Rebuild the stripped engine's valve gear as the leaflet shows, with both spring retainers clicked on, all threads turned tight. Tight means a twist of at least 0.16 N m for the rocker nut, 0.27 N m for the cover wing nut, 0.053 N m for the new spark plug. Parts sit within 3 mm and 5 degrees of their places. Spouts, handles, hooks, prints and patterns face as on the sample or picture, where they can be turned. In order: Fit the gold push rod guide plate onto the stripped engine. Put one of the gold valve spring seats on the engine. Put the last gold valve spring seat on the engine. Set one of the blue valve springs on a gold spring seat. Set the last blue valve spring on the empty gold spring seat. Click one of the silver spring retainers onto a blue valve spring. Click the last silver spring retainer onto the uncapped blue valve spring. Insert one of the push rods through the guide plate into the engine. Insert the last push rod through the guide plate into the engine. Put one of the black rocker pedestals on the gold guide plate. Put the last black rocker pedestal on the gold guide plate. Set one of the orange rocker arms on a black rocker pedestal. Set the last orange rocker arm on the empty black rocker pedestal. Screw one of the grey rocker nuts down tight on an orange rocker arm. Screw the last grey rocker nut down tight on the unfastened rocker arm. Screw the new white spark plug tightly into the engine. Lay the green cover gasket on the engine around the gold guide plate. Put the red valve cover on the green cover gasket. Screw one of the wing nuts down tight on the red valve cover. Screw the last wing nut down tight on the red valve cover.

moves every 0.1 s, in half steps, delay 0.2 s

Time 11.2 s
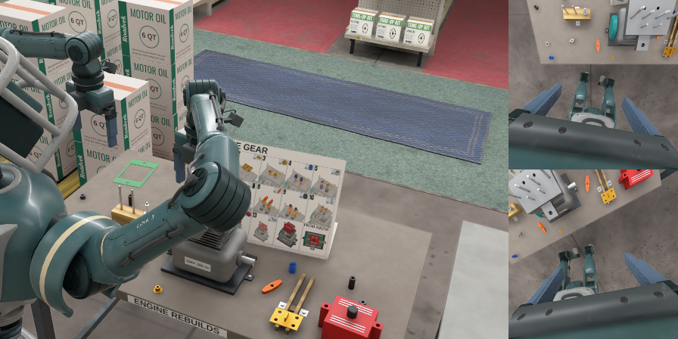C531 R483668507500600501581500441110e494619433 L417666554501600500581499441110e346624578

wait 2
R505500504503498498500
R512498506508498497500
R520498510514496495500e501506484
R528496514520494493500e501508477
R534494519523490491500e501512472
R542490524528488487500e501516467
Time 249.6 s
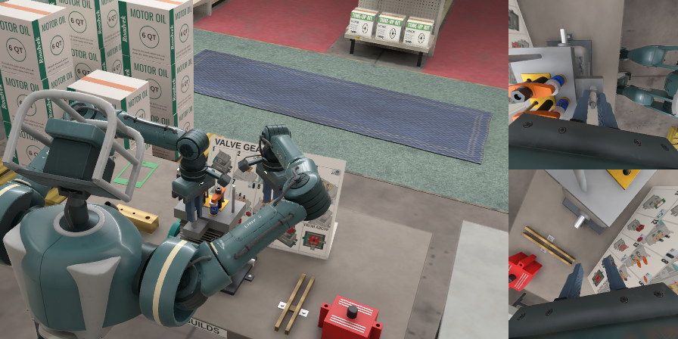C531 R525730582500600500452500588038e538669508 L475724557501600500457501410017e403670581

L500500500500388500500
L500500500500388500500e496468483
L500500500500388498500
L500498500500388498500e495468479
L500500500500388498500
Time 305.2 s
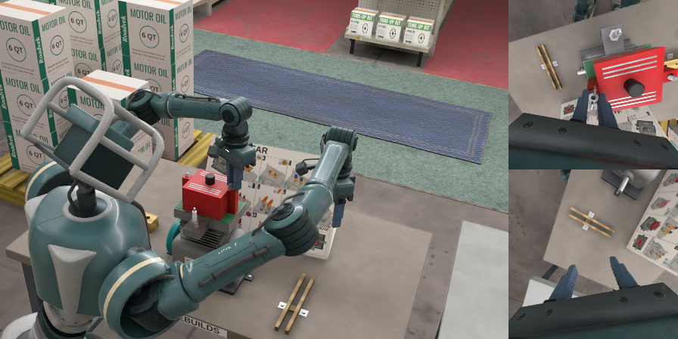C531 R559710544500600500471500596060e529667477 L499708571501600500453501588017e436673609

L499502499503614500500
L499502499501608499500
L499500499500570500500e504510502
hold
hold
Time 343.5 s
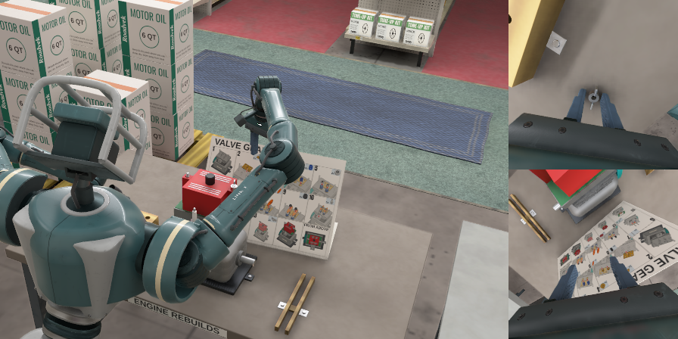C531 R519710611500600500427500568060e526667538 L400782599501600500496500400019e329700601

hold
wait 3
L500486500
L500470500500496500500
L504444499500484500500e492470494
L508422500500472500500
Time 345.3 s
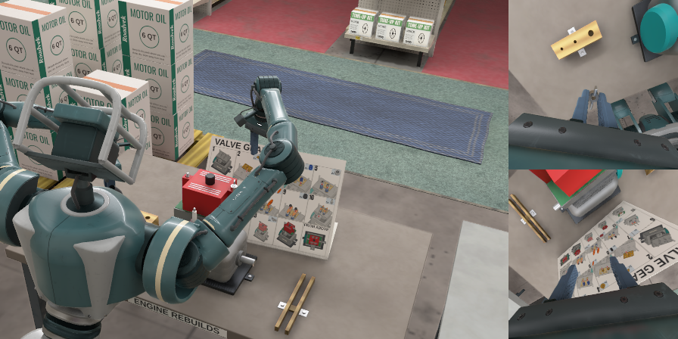C531 R519710611500600500427500568060e526667538 L414733596501600500554500416017e340676601

L565422488500464500500e566440492
L571426487500464500500e571444489
L577434485500462500500e575452486
L581440484502462500500e578454483
L584450483502462500500e584460480
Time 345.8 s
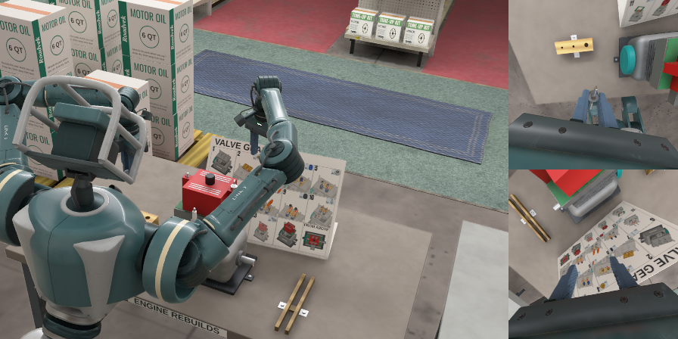C531 R519710611500600500427500568060e526667538 L431713593500600500579500438017e359661599

L590458480500464498500e587464477
L594472479500464498500e588474474
L592484480502464500500e588480472
L580500480500470500500e576490475
L564508482500476498500
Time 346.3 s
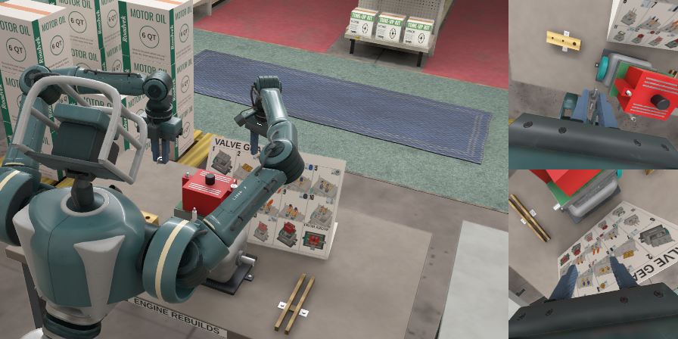C531 R519710611500600500427500568060e526667538 L454702588500600500595500468017e382653593

L542512488500482498500
L527510493502490500500
L514508497500494500500
L506504499
hold
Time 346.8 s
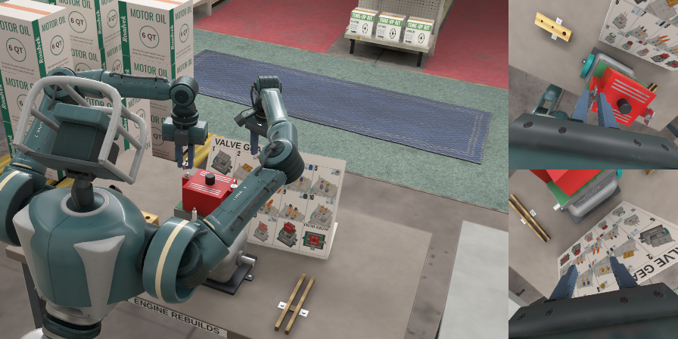C531 R519710611500600500427500568060e526667538 L467703585500600500599500485017e392653589

hold
hold
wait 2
L500508498502500500500
L501516498
L501518498
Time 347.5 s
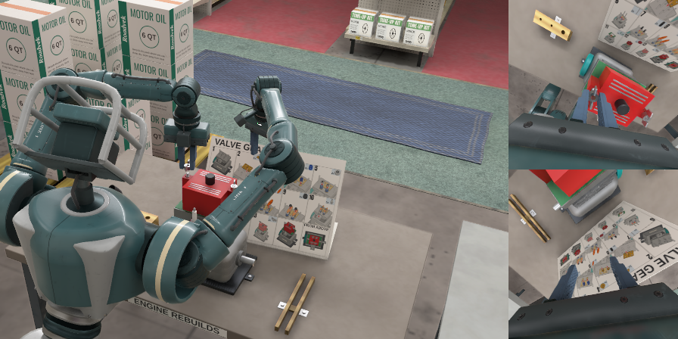C531 R519710611500600500427500568060e526667538 L468704584500600500599500486017e392653590

L500518498
L500516500
L500512500
L500506500
hold
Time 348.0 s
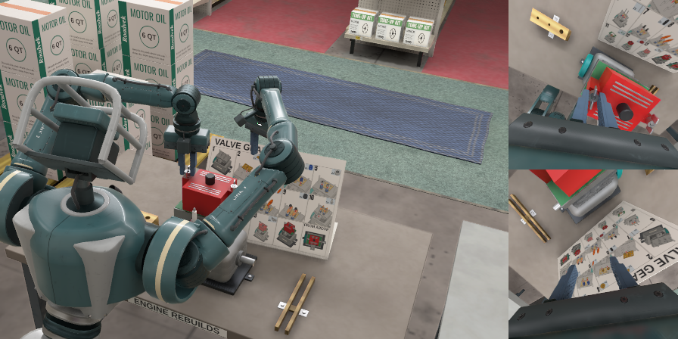C531 R519710611500600500427500568060e526667538 L468708584501600501599499486017e393654591

hold
L500506500500544500500
L500506500500588500500e500522518
L500506500500608500500
L500506500500610500500
L500506500500610500500e505528519
L502504500500610502500
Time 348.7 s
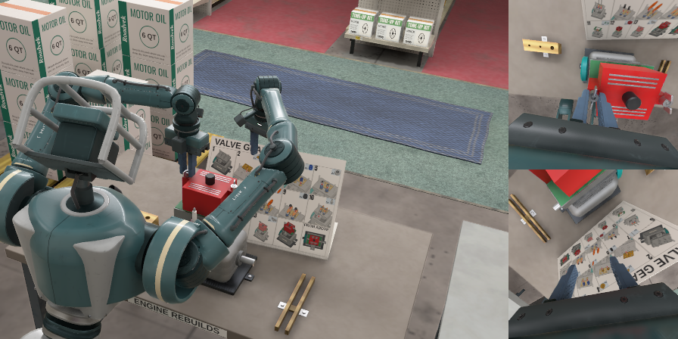C531 R518710611500600500427500568060e526667538 L468708584501600501575500434017e393659595

L502504500500610502500
L502504500500612502500e508528515
L502504500500612500500
L502504500500610502500
L501504498500610502500e509524510
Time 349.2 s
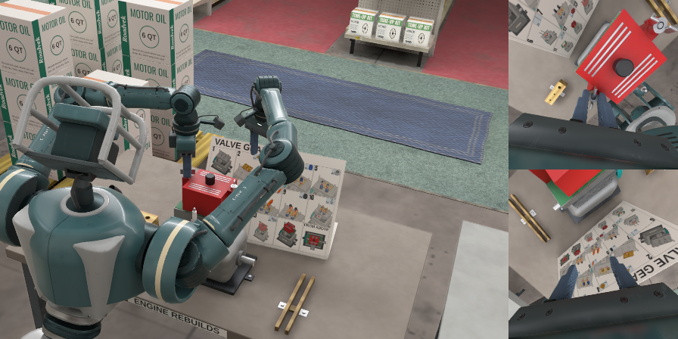C531 R518710611500600500427500568060e526667538 L468708584501600500486501401017e394666599

L501504498500610500500
L501504498500610500500e506522509
L501504498500612500500
L501504498500612500500e502504501
L501504498500612502500e502498500
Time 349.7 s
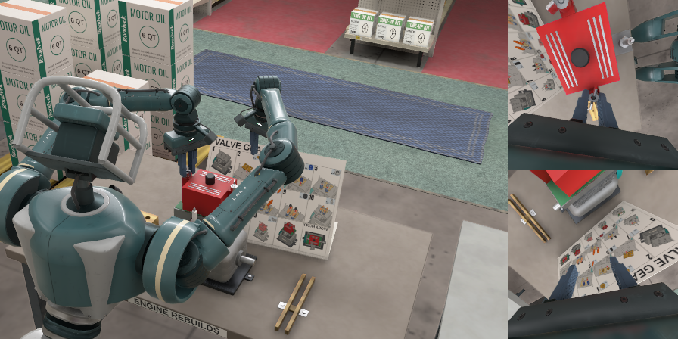C531 R519710611500600500427500568060e526667538 L468708584501600501410501456017e396672601

L501504496500610502500e502502500
L501502496500610502500e501498498
L501502496500610502500
L501502496500610502500e500500500
L499502496500612502500e500496498
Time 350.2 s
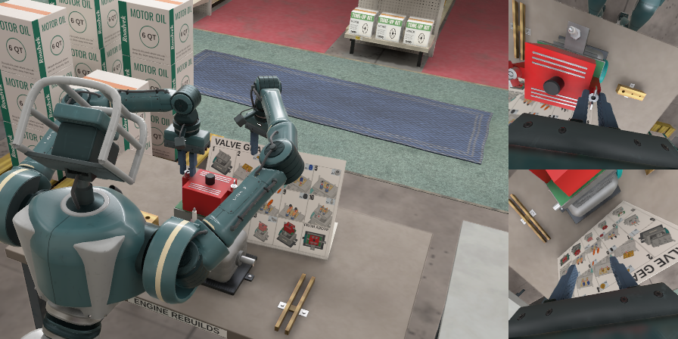C531 R519710611500600500427500568060e526667538 L468709584501600501414501550017e396672601

L499502496500612502500
L499502496500610502500e507514504
L499502496500604502500
L499502496500568502500
hold
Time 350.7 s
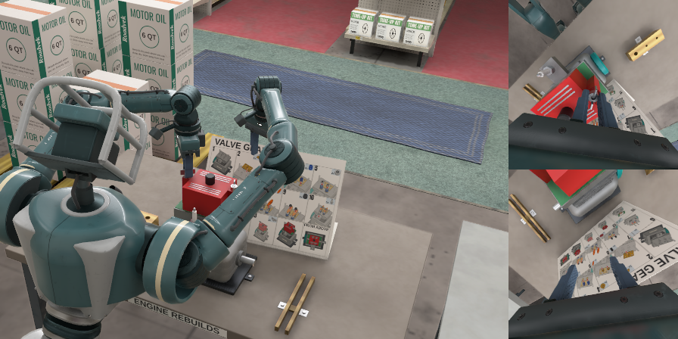C531 R519710611500600500427500568060e526667538 L468709584502600501493500600017e397674602

hold
hold
L500502498500502502528
hold
hold
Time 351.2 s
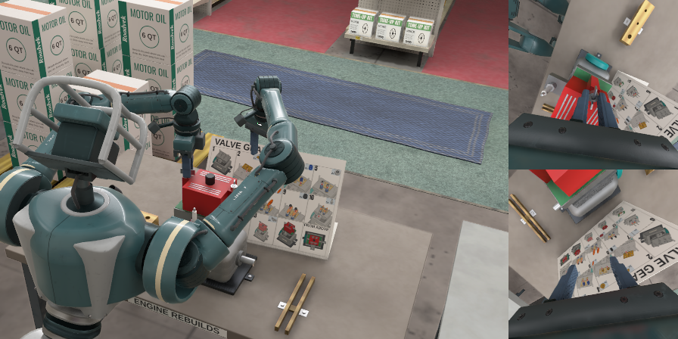C531 R519710611500600500427500568060e526667538 L468709584501600501513499599017e398675602

L500500500500500500500
hold
hold
L500500500500476500500
L500500500500430500500e493484496
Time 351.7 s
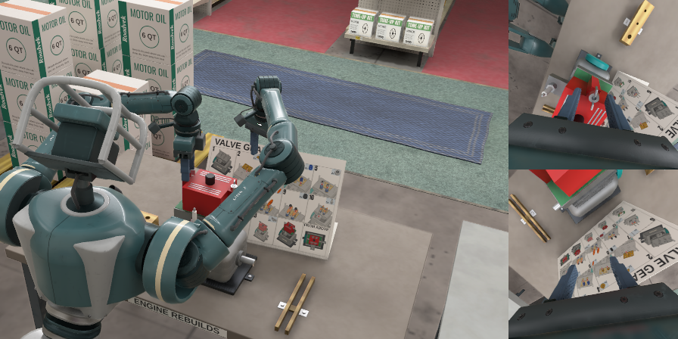C531 R519710611500600500427500568060e526667538 L468709584501600501514499599045e398675602

L500500500500396498500
L500498500500386498500e490476492
L498500500500384500500
L498500500500384500500e491474490
L500500500500384498500
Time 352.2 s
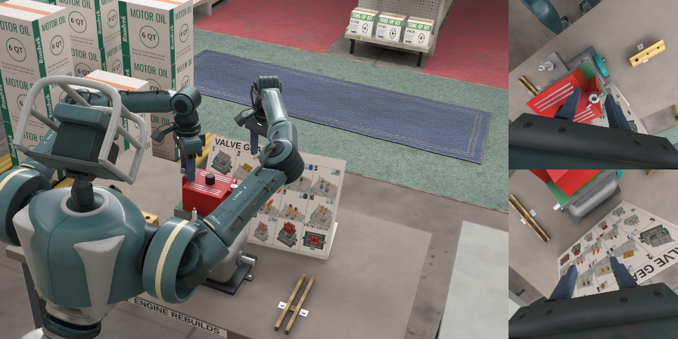C531 R519710611500600500427500568060e526667538 L468709584501600501444500583045e396670601

L500498500500384498500e493472487
L500500500500384500500
L500500500500384500500e494470485
L500500500500384500500
L500500500500384498500e493470481
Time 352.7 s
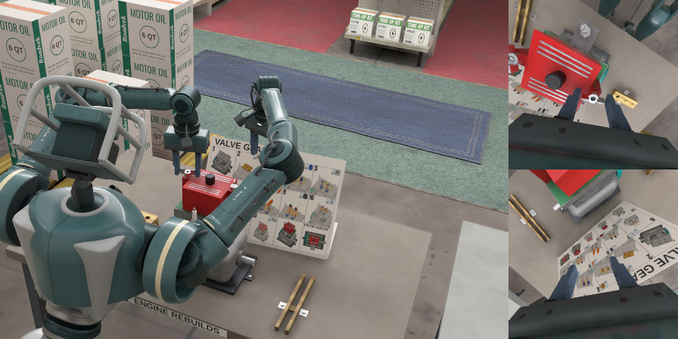C531 R519710611500600500427500568060e526667538 L468709584501600501400501492045e394663597

L500500500500386498500
L500500500500384500500e495470479
L500500500500384500500
L500500500500384498500e496468474
L500500500500384498500
